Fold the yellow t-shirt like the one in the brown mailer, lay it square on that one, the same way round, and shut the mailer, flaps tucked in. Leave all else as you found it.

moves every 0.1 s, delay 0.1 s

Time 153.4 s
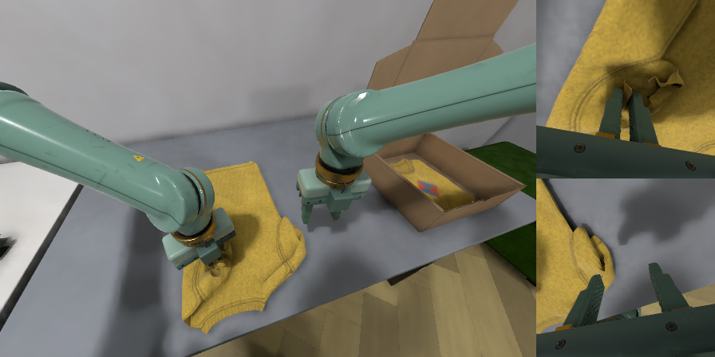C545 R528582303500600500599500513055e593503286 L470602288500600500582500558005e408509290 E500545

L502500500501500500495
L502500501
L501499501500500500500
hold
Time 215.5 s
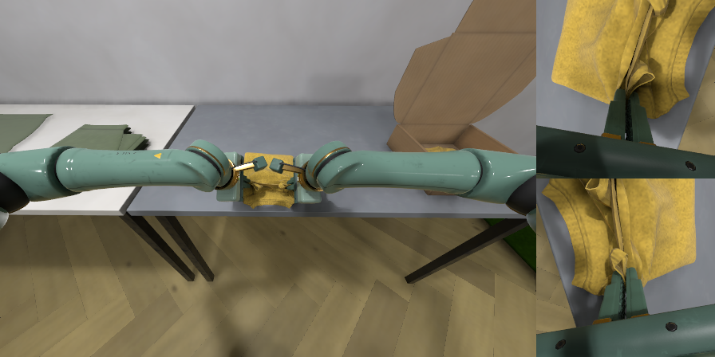C545 R517594338476578557500441581004e600546292 L485596339524578557500559419004e401545292 E500545

R500506495508500501500 L500506495508500500500
R500506495508500500500 L500506495508500500500
R500504496505500500500
hold
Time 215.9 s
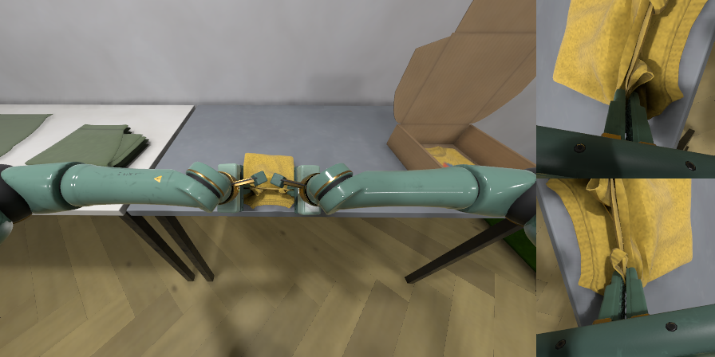C545 R517597336476572565500433574004e601551290 L485598337525572565500567426004e400549291 E500545

hold
R500499500
hold
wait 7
R500498498500500500510 L500499498500500500510
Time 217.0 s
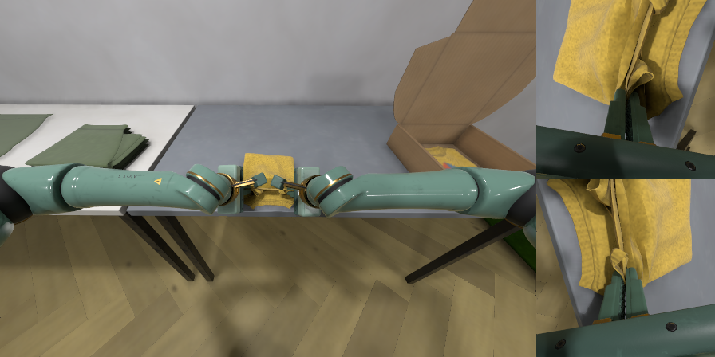C545 R517597336476572565500433575004e601551290 L485598337525572565500567425006e400549291 E500545

R500497497500500500518 L500498497500500500518
R500497497 L500497497
R500497497501500500503 L500496497501499500503
R501496495 L500496495
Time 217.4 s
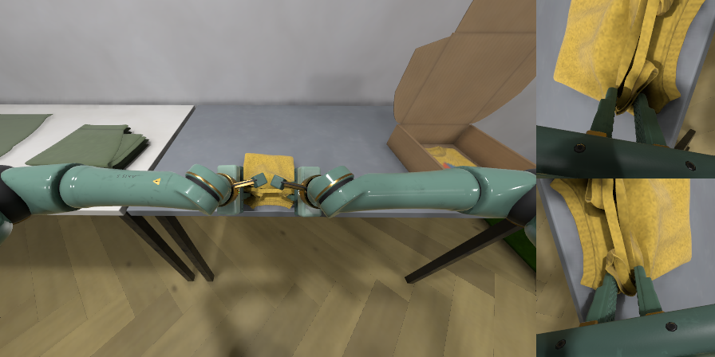C545 R517596335476572565500433574025e601550290 L485598336524572565500567426025e400549291 E500545

R501495493 L500495493500500500503
R501495492 L499495492
R501495492500500500504 L498495491
R502492490 L498493489
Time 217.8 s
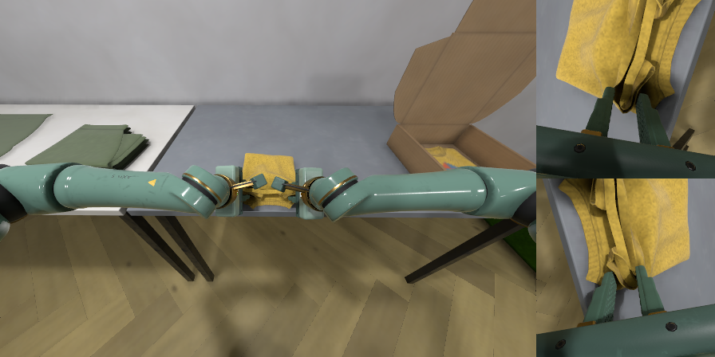C545 R518594332476572565500433574029e602550290 L485595332524572565500567426028e400548291 E500545

R503490487 L498490487500500500504
R503489486 L497489486
R503489486500500500504 L497489486e497489499
R503489486 L497489486
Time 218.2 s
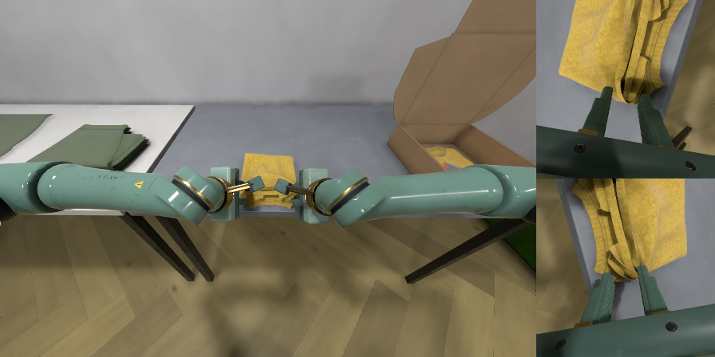C545 R519590326475572565500433574033e604547289 L484591327524572565500567426032e398545290 E500545

R504488487499500500500 L497489487
R505486494496500499500 L496486493497500501500
R505484501494500499500 L494483499493500500500
R506482504492500500500 L494482503492500500500
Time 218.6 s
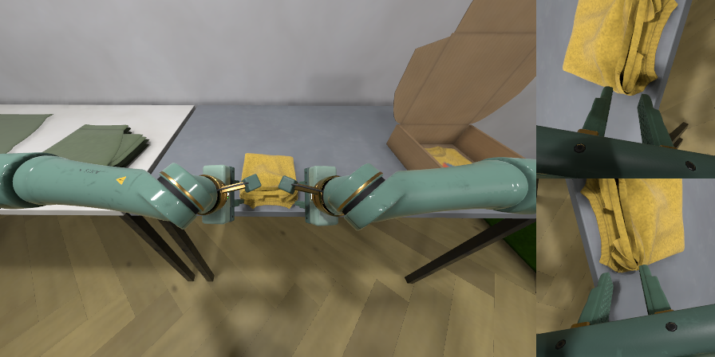C545 R521584324476575562500436577033e606542288 L482586325524575562500564423032e396540290 E500545

R506482504492500500500 L494482503492500500500
R506482504492500500500 L495481503492500500500
R505483504492500500500 L495482503492500500500
R503489502 L496489502
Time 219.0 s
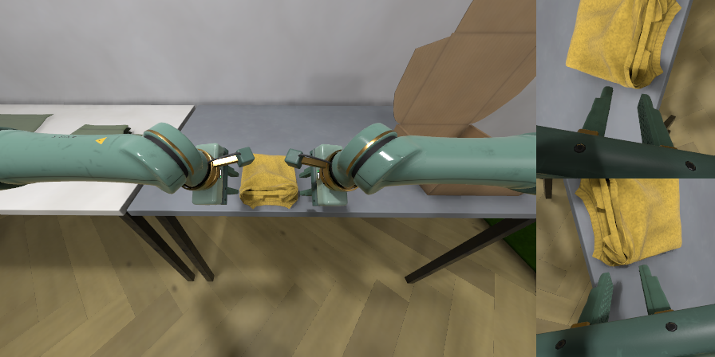C545 R523577326475581553500446584033e608536287 L480579326524582553500554416032e394533288 E500545

R502495501
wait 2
L500499499
hold
R497504506500500500489 L503503506500500500490
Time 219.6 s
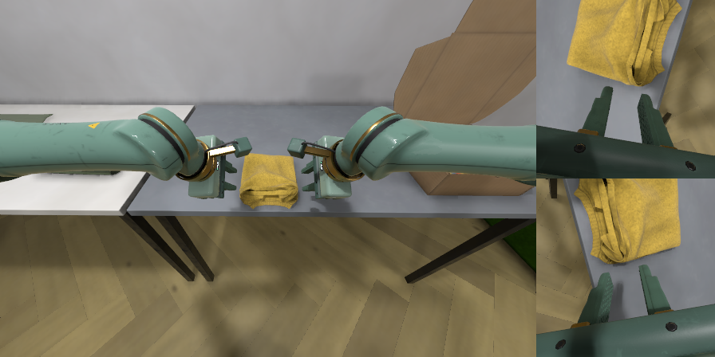C545 R523576326476582552500447585033e608535287 L479578326524582552500553415032e394533288 E500545

R493512517501500500500 L508511518501500500500
R491518526501500500483e488511509 L512518527501500500482
R490520529502500500500 L513520530502500500500
R490519529502500500489 L512519529502500500489
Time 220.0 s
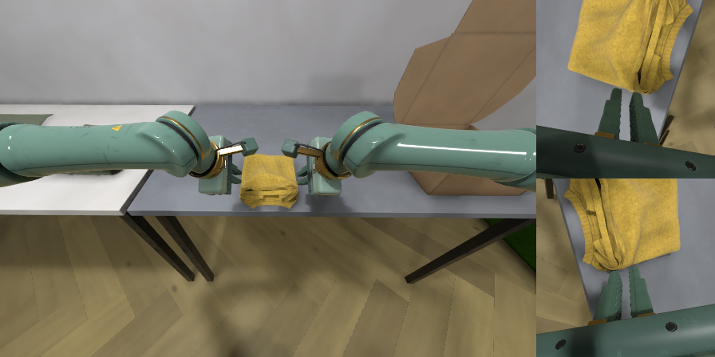C545 R520582336476582553500446584011e603539290 L483584336524582553500554416011e399537291 E500545

R490519528502500500500 L512519529502500499500
R492517523 L510517524502500499500
R495515514 L506514514
R498512507 L503512507
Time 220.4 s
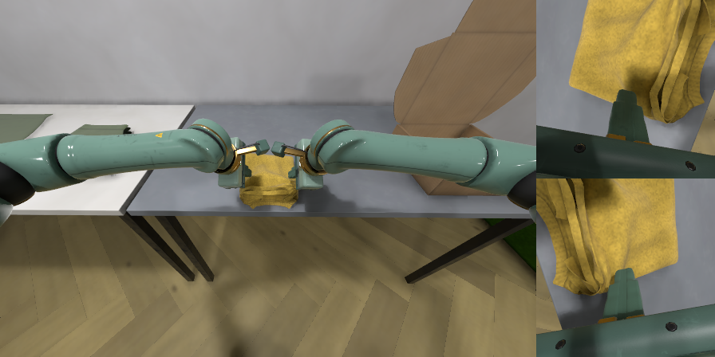C545 R517590345476581554500445583000e598544293 L487591346524581554500556417000e405543294 E500545

R499512504 L502512504
R499512504 L501512505
R499512504 L502512505
R499509503 L502509503
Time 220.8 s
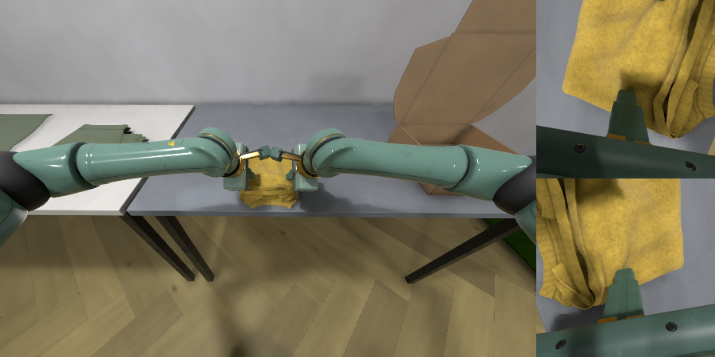C545 R517595348476581554500445583000e597548293 L488597348524581554500556417000e406547295 E500545

hold
R500501500
hold
hold
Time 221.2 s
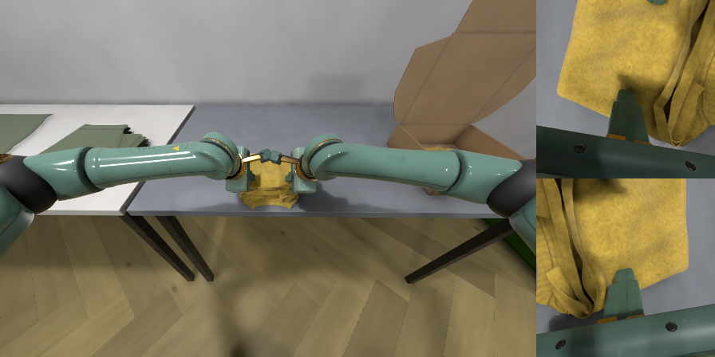C545 R517597348476581554500444583000e597549293 L488598348524580554500556417000e406548295 E500545

R500502499 L500503500
R500504499 L500505500
L500504499
R500501500
hold
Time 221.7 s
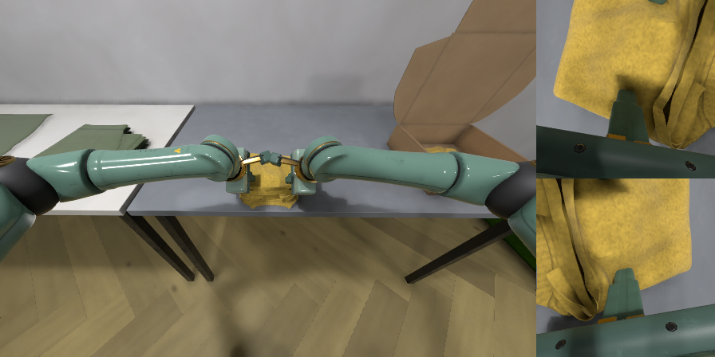C545 R517598348476581554500444583000e597549293 L488600348524580554500556417000e407549295 E500545

hold
hold
R500501499 L500501500
R500503499 L500503500
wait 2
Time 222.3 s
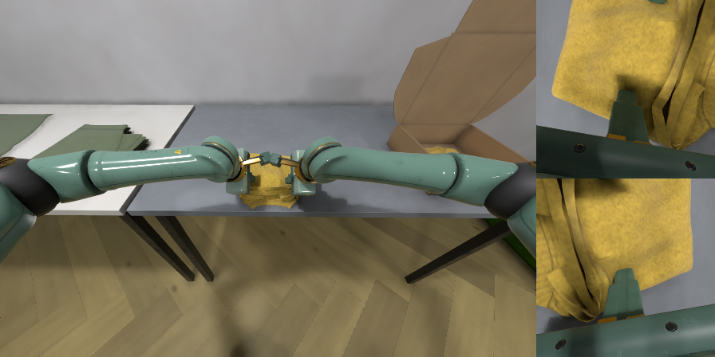C545 R517599348476581554500444583000e597550293 L488601348524580554500556417000e407549295 E500545

hold
R500501500 L500501499
R500502500 L500502499
R500502499
hold
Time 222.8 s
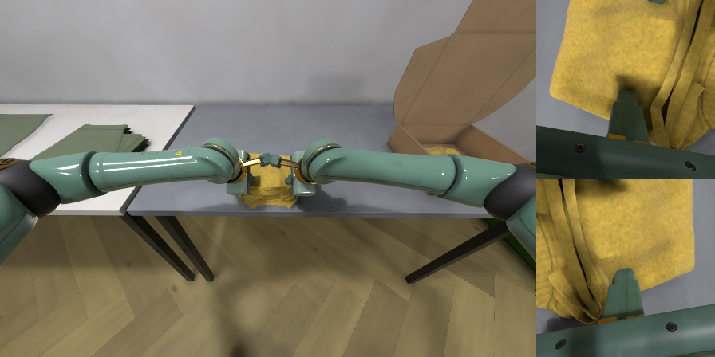C545 R517599348476581554500444583000e597550293 L488601348524580554500556417000e407550295 E500545

L500500500
hold
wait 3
R500500497 L500500497
R500500495 L500500494
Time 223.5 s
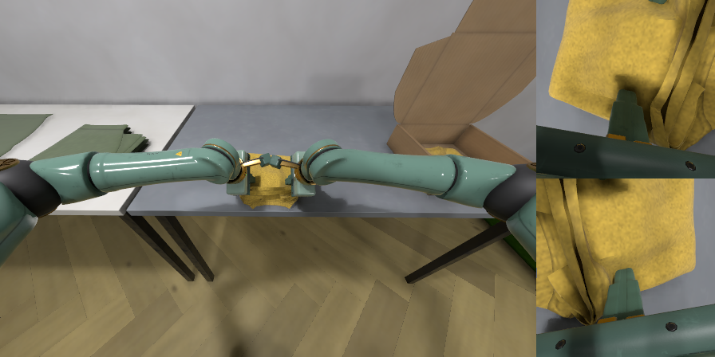C545 R517599348476581554500444583000e597550293 L488601348524580554500556417000e407550294 E500545

R500500493 L500500493
R500500493 L500500493
R500500493 L500500493
R500500493 L500500493
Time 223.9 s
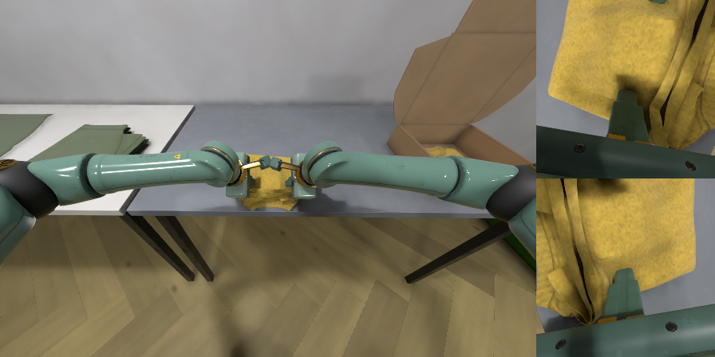C545 R517599345476581554500444583000e598551292 L488601345524580554500556417000e406550294 E500545

R500500494 L500500493
R500500494 L500500494
R500500493 L500500494
R500500493 L500499493
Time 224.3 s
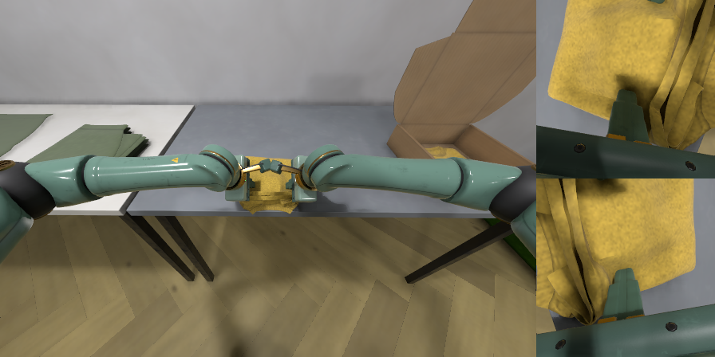C545 R517599343476581554500444583000e598551292 L488601343524580554500556417000e405550294 E500545

R500500493 L500499493
R500500493 L500500493
R500500493 L500500494
R500500494 L500500494
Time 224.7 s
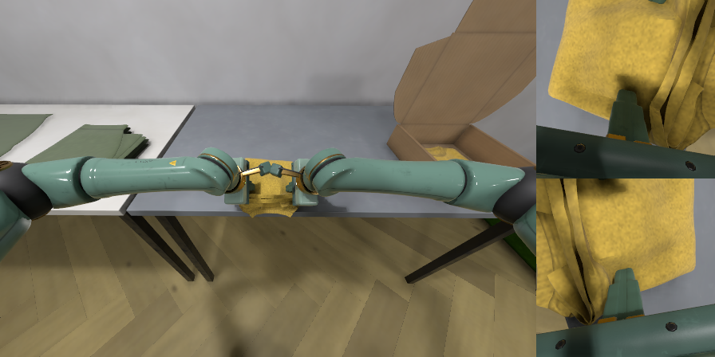C545 R517599340476581554500444583000e599551292 L488601340524580554500556417000e404550293 E500545

R500500496
L500500498
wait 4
L501500499
hold
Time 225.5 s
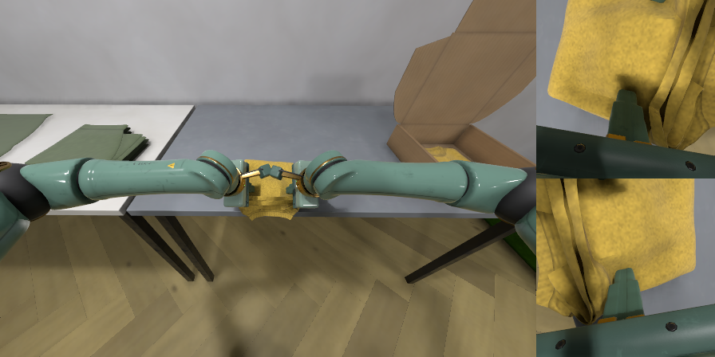C545 R517600339476581554500444583000e599551291 L488601339524580554500556417000e404550293 E500545

hold
hold
R500500497 L500500497
R500500494 L500500494
R500500492 L500500493
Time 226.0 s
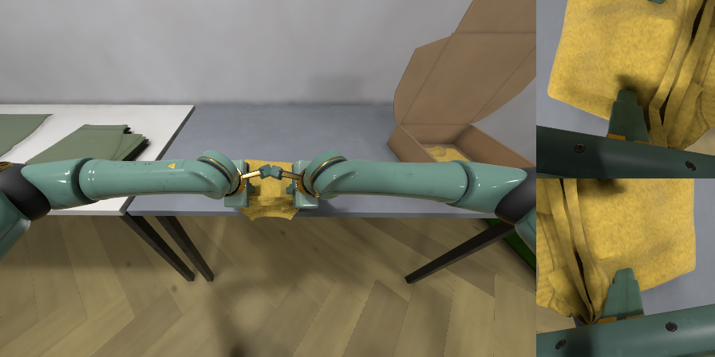C545 R517599338476581554500444583000e600551291 L488601338524580554500556417000e404550293 E500545

R500500492 L500500492
R500500493 L500500492
R500500493 L500500493
R500500492 L500500493
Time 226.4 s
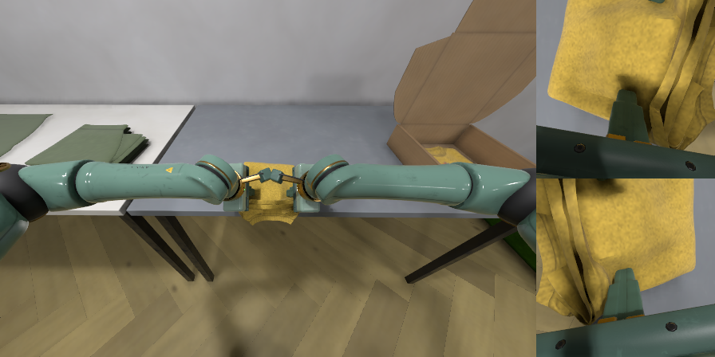C545 R517599335476581554500444583000e600551291 L488601335524580554500556417000e404550293 E500545

R500500492 L500500493
R500500493 L500500492e500496500
R499500493 L500500492
R500500493 L500500493
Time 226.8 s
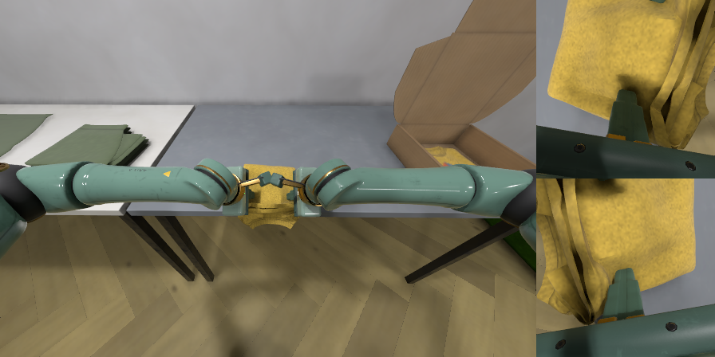C545 R517600332476581554500444583000e601551291 L488602332524580554500556417000e403550293 E500545

R500500493 L500500494
R500500495 L500500496
hold
hold
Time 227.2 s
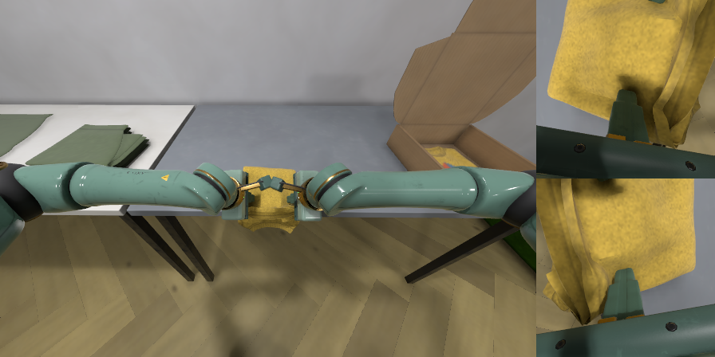C545 R517600330476581554500444583000e601551290 L488602331524580554500556417000e403550293 E500545

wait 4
L500500499
R500498499501500500500 L500498499
R500495499502500500500 L500495498501500500500
R500492498502500500500 L500492497502500500500
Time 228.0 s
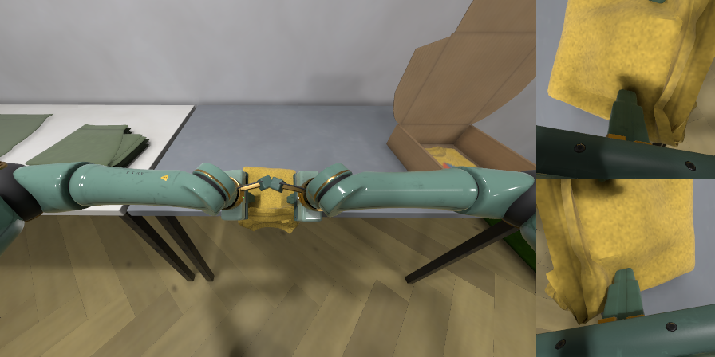C545 R517599330476580555500443582000e601551290 L488600330524580555500557418000e403549293 E500545

R500490497502500500500 L500490497503500500500
R500491497502500500500 L500491498
L500495499
hold
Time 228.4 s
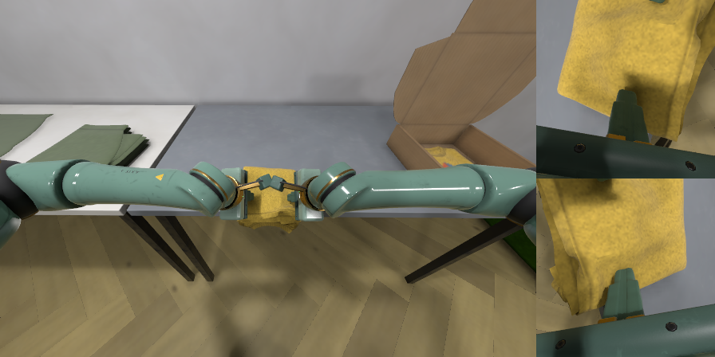C545 R517596329476579557500441581000e601550290 L488598330524579557500558419000e403548293 E500545

hold
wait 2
B498500500
B489500500
B474500500
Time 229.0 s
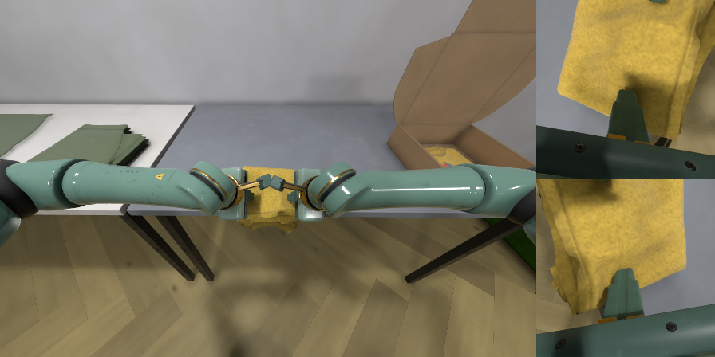C545 R517596329476579557500442581000e601550290 L488598329524579556500558419000e403548292 E500545

R500497497 L500497497501500500500 B460500500
L500497496 B452500501
B451500501
B458500500
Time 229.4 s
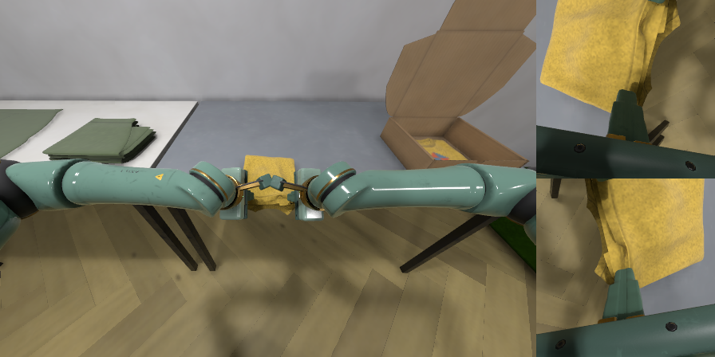C545 R517596330476579557500441581000e601550293 L488598330524578557500559419000e403548295 E500545

B472500500
hold
hold
hold
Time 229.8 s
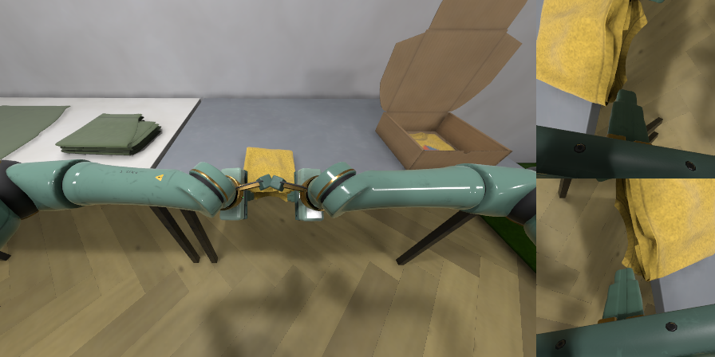C545 R517596329476579557500441581000e601550290 L488598329524578557500559419000e403548293 E500545

hold
R501498497507500500510 L499498497507500501510
R501499496513501499516 L499499496513499501516
R502499495515501499500 L499499495515499501500
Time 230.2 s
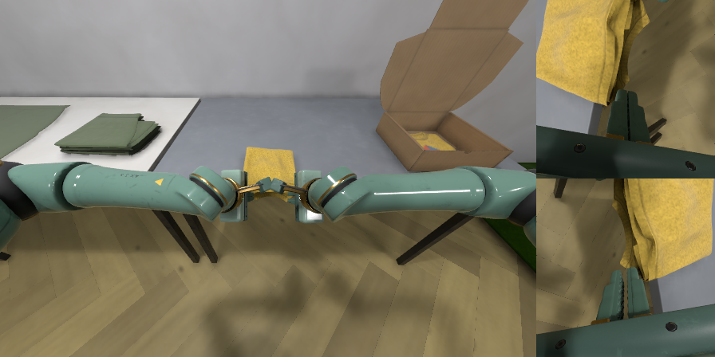C545 R517596329477574564500435576016e601552290 L488598329524573564500566425016e403550292 E500545

R501497495516501500509 L499498495516499501509
R502497495516501500500 L499498495516499501500
R501497495516501500508 L499498495516499501508
R501497494516501500500 L499497495516499501500
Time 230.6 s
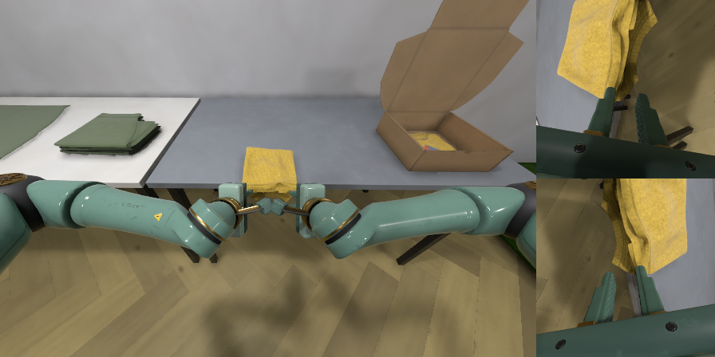C545 R518595327478557579500419559033e601558288 L488597327522557579500581441033e404557292 E500545

R501498494516501500512 L499498494516499501512
R501501495516501500500e496517496 L499502495516499501500e505517497
R501506497517500499512 L499506496516500500512
R501508497517500500500 L499508497516500500500
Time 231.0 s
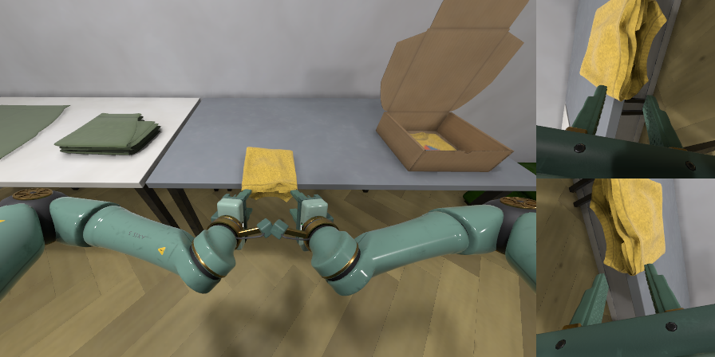C545 R518596325479538590500408538057e600566286 L487598325521538590500592461057e406564290 E500545

R501508496516500500512 L500509496517500500512
R501508496516500500500 L500509496517500500500
R500508496517500500512 L499508496516500501512e508516496
R500508496517500500500 L499508496516499501500e509515496
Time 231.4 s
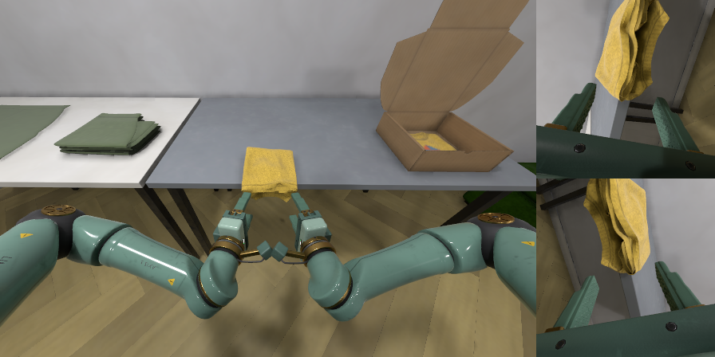C545 R519600324480515597500401516081e598573284 L487601324521515597500599484081e408572288 E500545

R501508495516500500512 L500509495516500500512e509516495
R501508495516500500500 L499509495517500500500e508517494
R500508495517500500511 L499509494516500500511e509517494
R501508495517500500500 L499508495516500500500
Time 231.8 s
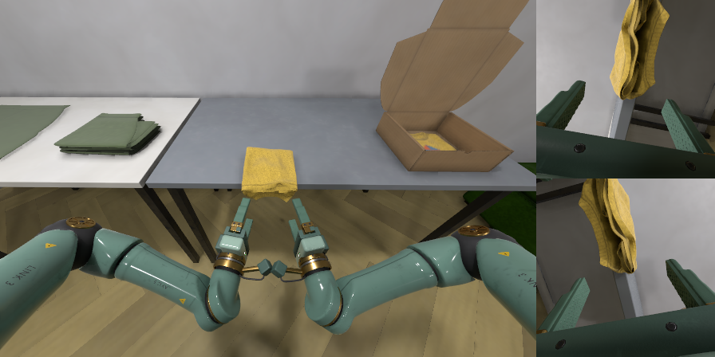C545 R519604322480489597500401488104e595580281 L487605321521489597500599511104e412579285 E500545

R500508495515500501500 L500507496515500500500
R499505504509500500500 L502504504510500500500
R497502515e493496507 L503502514
R496499520e493491511 L504499520
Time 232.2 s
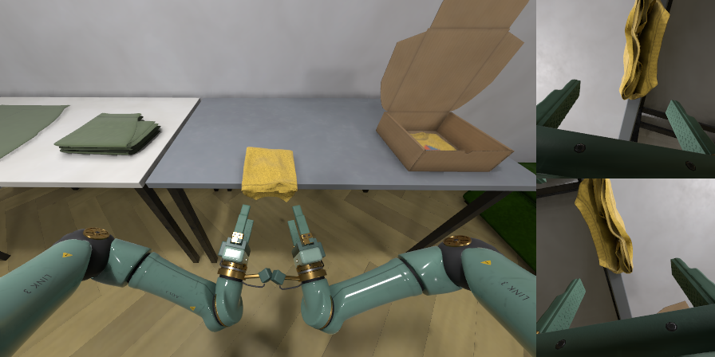C545 R518605325480478595500403477104e592583281 L488607325521477595500597523104e415582284 E500545

R496499519500500500500 L504500520
R497499512 L502499512
hold
hold
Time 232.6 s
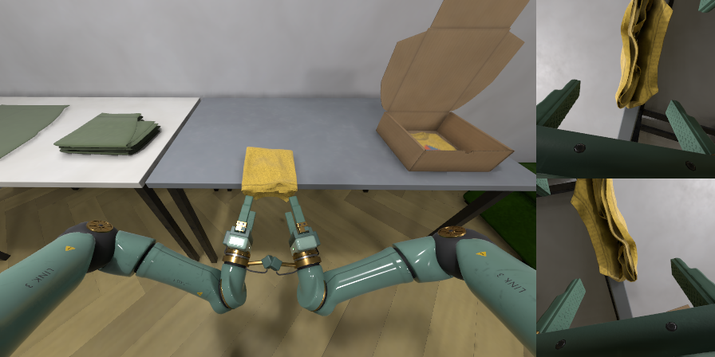C545 R517605330480478595500403477104e590581283 L489607329521477595500597523104e416580286 E500545

hold
hold
hold
R499503507503500500500 L501500508503500500500
R497507515507500500500 L502502516507500500500
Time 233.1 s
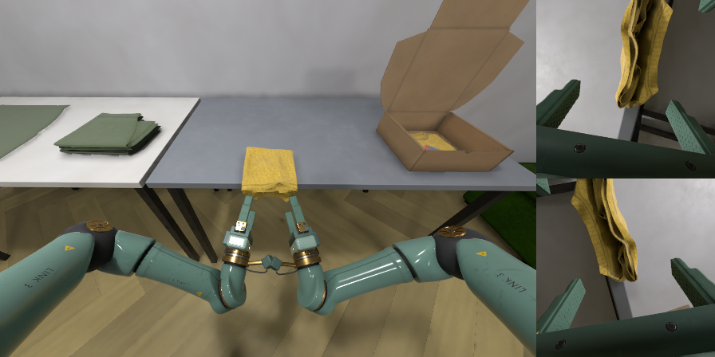C545 R517606332480475595500403474104e589581284 L489607331521475594500597526104e417580287 E500545

R496509519508499500500 L502502520509500500500
R496507518508499500500 L501502519508500500500e512500504
R498502517506500500500 L501498518505500500500e510496505
R499497517 L500495517503500500500e506493505
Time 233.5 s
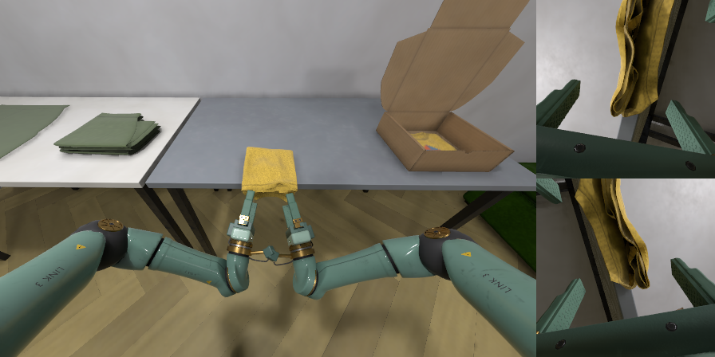C545 R516609339479466592500406465104e584583284 L489608338521466592500594535104e422580288 E500545

R500493517501500500500 L500492516
R500493517501500500500 L500493516501500500500
R500493517501500500500 L500493517501500500500
R500493516502500500500 L500492516
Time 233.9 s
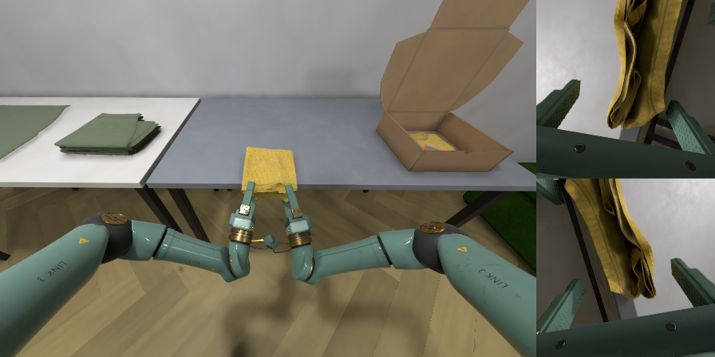C545 R516606347480464591500407463104e582581286 L489605347521463591501593537104e423578290 E500545

R500493509e498493506 L500492509501500500500
R500493502 L500493502
R500492498 L500493499
R500493498 L500493497
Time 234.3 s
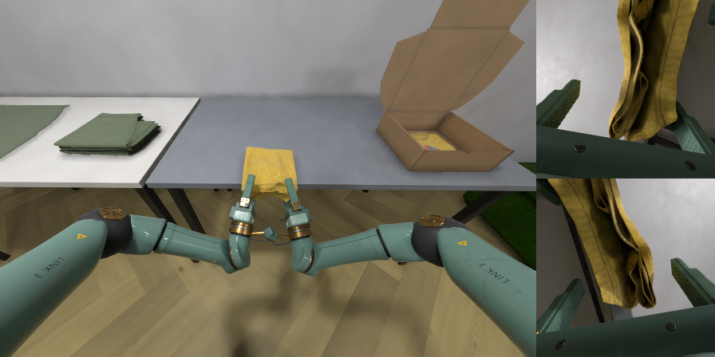C545 R516603348479463590500408462104e582578288 L490602348521463590501593538104e423576291 E500545

R500496495499500499500 L499495494
R500498491498500500497 L499498491499500500497
R501498489 L500499490498500500500
R500498489499500500500 L501498489498500500496
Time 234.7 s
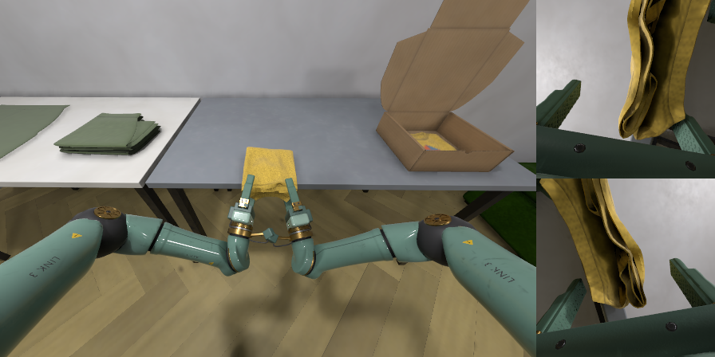C545 R516602345479465591500407464101e584578288 L489601344521465591500593536099e421575291 E500545

R500499489499500500500 L500498489e498499500
R500499490498500500492 L500499490499500500495
R500497494497500500500 L500497494497500500500
R500495499496500500495 L500496499496500500494
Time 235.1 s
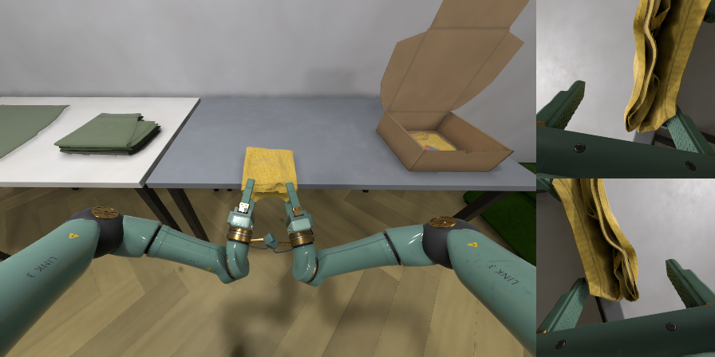C545 R516601342479468593500405468088e586578287 L489600341521468592500595532088e420575291 E500545

R500495502496500500500 L500495502496500500500
R500495503496500500490 L501495502495500500490
R500495503495500500500 L500495503494500500500
R500495503493500500490 L500495503494500500491
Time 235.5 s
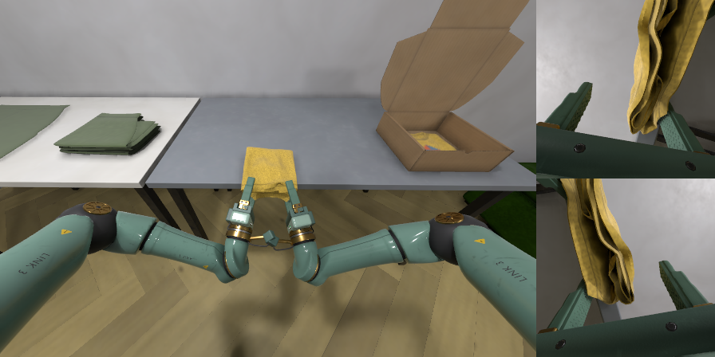C545 R516600343479474594500404473078e588575288 L490599342521474594500597526078e418572292 E500545

R500496503493500500500e503488505 L500496503493500500500
R500496503493500500500 L500496503493500500500
R500497502
hold
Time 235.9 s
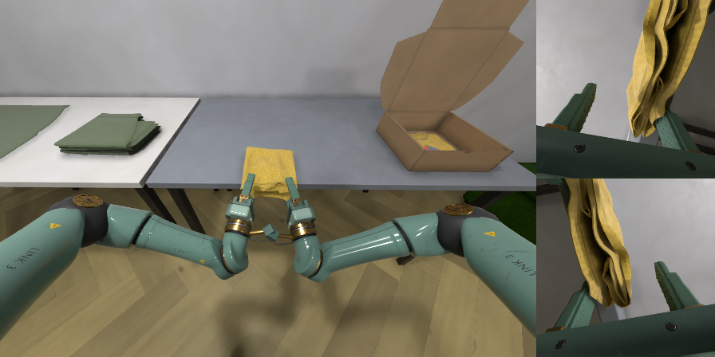C545 R516598344479483596500402482068e589571290 L489598344521483596500598518069e416568293 E500545

L500499500
hold
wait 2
R500502500499500500492 L500501500499500500491
R500503500499500500483 L500503500499500500483
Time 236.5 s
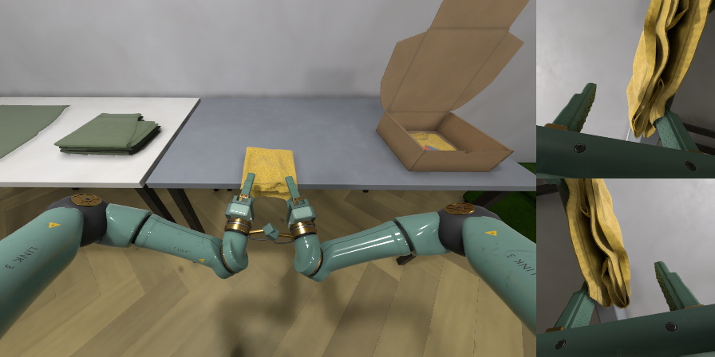C545 R516598344479483596500402482067e589571290 L489598344521483596500598518066e416568293 E500545

R500503500499500500500 L500503500499500500500
R500503500499500500492 L500504500499500500491
R500504501 L500504501499500500500
R500504501499500500491 L500504501499500500491
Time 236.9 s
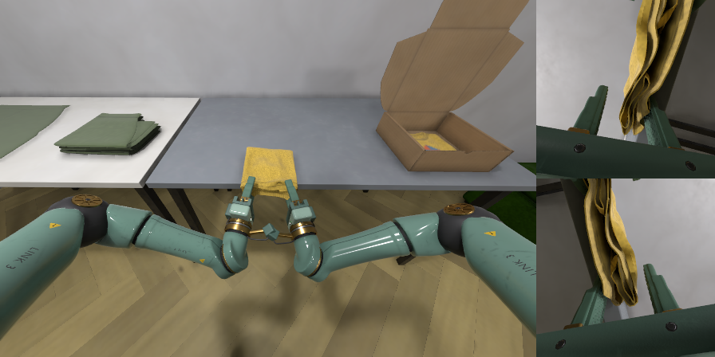C545 R516600345479484597500401484043e589572289 L489599344521484597500599516043e417569293 E500545

R500503500 L500503501499500500500
R500503500499500500490 L500503500499500500492
R500503501498500500490 L500503500498500500500
R500504501498500500490 L500504500498500500491
